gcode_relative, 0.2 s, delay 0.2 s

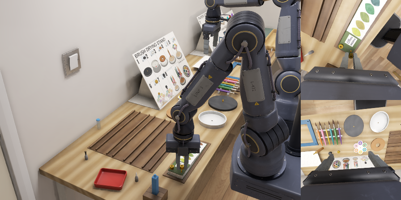R 441 -335 270, 0 0 -100, 0 100 0, 110. L 297 275 56, 0 0 -100, -90 -44 0, 14. Camera -48 1055 790, 45 -75 -48, -86 -51 -2

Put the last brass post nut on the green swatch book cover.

T2 G91 G1 X0.4 Y0.2 Z0.4 A-0.1 B0.1 C0.1 S8.2
